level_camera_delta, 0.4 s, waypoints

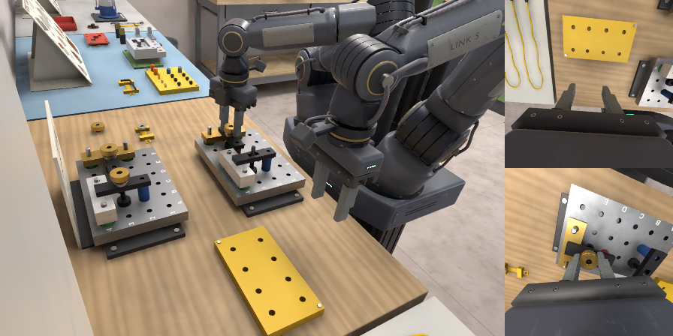R -19 438 793, 0 100 0, 78 0 -62, 32. L 155 367 444, 0 100 0, -46 0 89, 50. Base. Camera 540, 5 57 82, 100 -8 0

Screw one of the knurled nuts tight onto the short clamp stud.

R501500499500546500468 L500500500500500500500 B500500500
